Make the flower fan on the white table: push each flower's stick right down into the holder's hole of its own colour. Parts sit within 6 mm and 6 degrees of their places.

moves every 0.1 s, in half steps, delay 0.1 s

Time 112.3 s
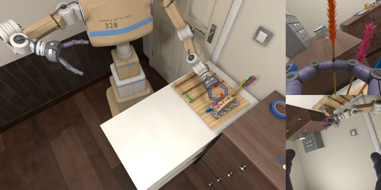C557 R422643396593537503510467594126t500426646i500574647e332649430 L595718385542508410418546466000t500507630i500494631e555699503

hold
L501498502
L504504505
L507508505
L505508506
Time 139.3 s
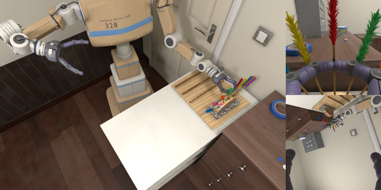C557 R422643395593537503510467594126t500426646i500574647e332649430 L613717396556500417417499444000t500507629i500495630e535706494

L500506503
L500506503
hold
hold
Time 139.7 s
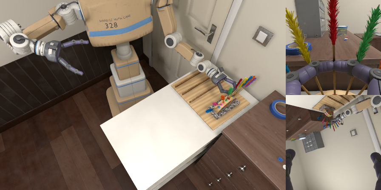C557 R422643395593537503510467594126t500426646i500574647e332649430 L613718396556500417417499444000t500507629i500495630e535705494

hold
L501508504t500489492i500518488
L501518504t500488491i500519486
L501526504t500486490i500520485
L500528503
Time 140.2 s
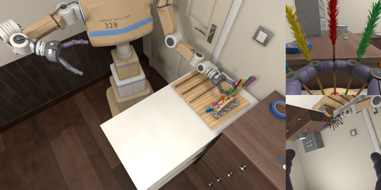C557 R422643396593537503510467594126t500426646i500574647e332649430 L613721396556500417417499444000t500507629i500495630e536705494

L500524503
L500522503
L501516504
L501510504
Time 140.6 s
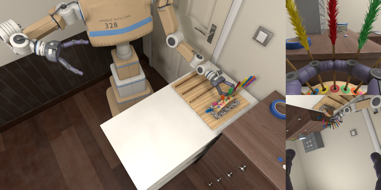C557 R422643395593537503510467594126t500426646i500574647e332649430 L613725396556500417417499444000t500506629i500495630e538704494

L500506503
hold
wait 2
Lt500493495i500511493
Lt500500501i500501500
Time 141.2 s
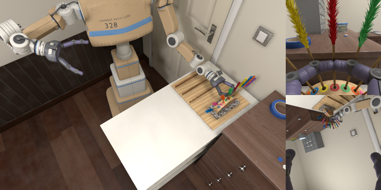C557 R422643396593537503510467594126t500426646i500574647e332649430 L613725396556500417417499444000t500506629i500495630e538704494

Lt500502500i500498500
Lt500504500i500496500
Lt500509500i500491500
Li500490500
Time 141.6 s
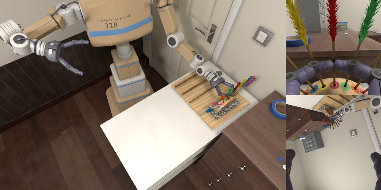C557 R422643395593537503510467594126t500426646i500574647e332649430 L613726396556500417417498444003t500511630i500492630e538704494

Lt500505500i500490500
Lt500501500i500496500
Li500500501
hold
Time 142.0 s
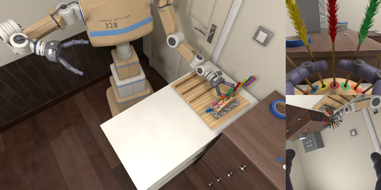C557 R422643396593537503510467594126t500426646i500574647e332649430 L613726396556500417417498444016t500516630i500484630e538704494

hold
Li500501500
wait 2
L488496520t500512502i500487500
L475496540t500516501i500481499
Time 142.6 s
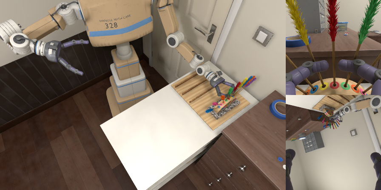C557 R422643395593537503510467594126t500426646i500574647e332649430 L613726397556500417417499444014t500516630i500485631e537705495

L460492562502500503500i500485500
L450484575507500505500i500493500
L445472585515500509500
L441458587523500513500
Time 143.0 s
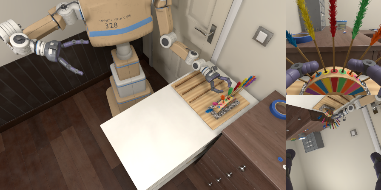C557 R422643396593537504510467594126t500426646i500574647e332649430 L604725409555505417417498444046t500531631i500469631e521714506

L445450582525500516500t500500499
L452454571525500516500
L465464556520500512500
L477474539515500509500e496504518
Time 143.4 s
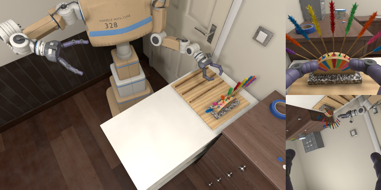C557 R422643396593537504510467594126t500426646i500574647e332649430 L593716425554525420417500444046t500531630i500469631e510716513

L489484519
L498492507
hold
hold
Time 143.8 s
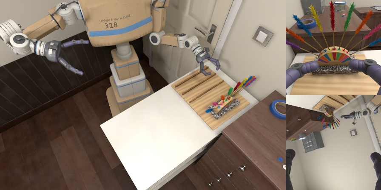C557 R422643395593537503510467594126t500426646i500574647e332649430 L591714429553530421417500444046t500531630i500469631e510717515

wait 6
L502498503501500502500
hold
hold
hold
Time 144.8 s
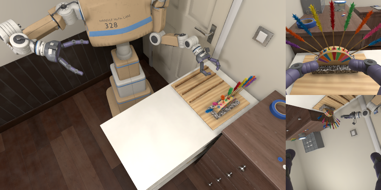C557 R422643395593537503510467594126t500426646i500574647e332649430 L591714429553531421417500444046t500531630i500469631e511717515

hold
hold
hold
hold
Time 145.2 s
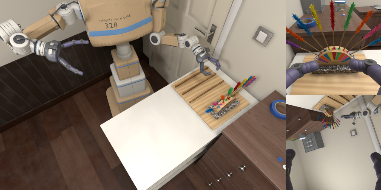C557 R422643395593537503510467594126t500426646i500574647e332649430 L591714429553531421417500444046t500531630i500469631e511717515

done
